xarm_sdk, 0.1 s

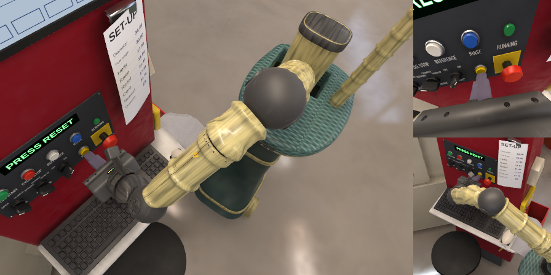R 553 -303 1241, -10 -90 -42, -99 11 0, 0. Camera 668 12 1900, -44 -16 -88, -55 83 13
arm.set_servo_cartesian([552.7, -302.8, 1241.2, 179.9, -65.3, -96.4])
arm.set_gripper_position(0)

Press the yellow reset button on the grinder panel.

arm.set_servo_cartesian([550.7, -313.2, 1241.0, 180.0, -65.3, -96.4])
arm.set_gripper_position(11)
